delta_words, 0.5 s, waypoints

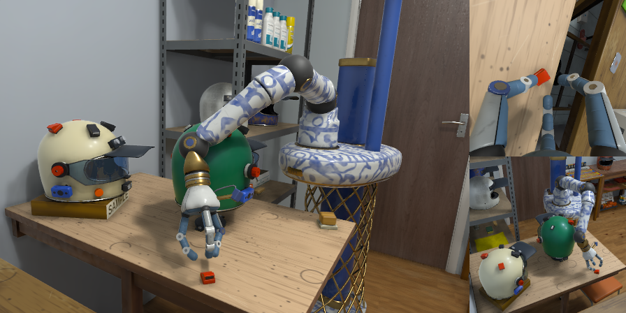R -47 367 673, 18 86 -47, -66 -25 -71, 38, tips 0 -27 147, 24 14 147, -23 14 147. Base. Camera 429, 1 21 98, 100 -5 0

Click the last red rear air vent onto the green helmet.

R right 3 down 7 near 1 ccw 1 tipleft 1t500500500i499500500m501500500 B500500500
